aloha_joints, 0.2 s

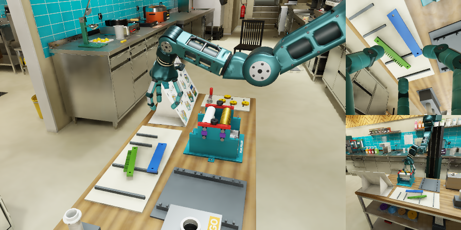R joints -21 46 64 -26 -79 -131, 643 181 230, 4 10 -99, -88 47 1, 65, tips 0 -41 152, 35 20 153, -35 20 153. Torso joints 824. Base. Camera 47 717 603, 63 -62 -47, -71 -70 -3
[-0.372, 0.797, 1.119, -0.452, -1.386, -2.278, 0.44, 0.000, -0.041, 0.152, 0.035, 0.020, 0.153, -0.035, 0.020, 0.153, 0.824, 0.000, 0.000, 0.000]

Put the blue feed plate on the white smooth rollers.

[-0.369, 0.790, 1.137, -0.449, -1.393, -2.284, 0.44, 0.000, -0.041, 0.152, 0.035, 0.021, 0.153, -0.035, 0.021, 0.153, 0.824, 0.008, 0.000, 0.037]
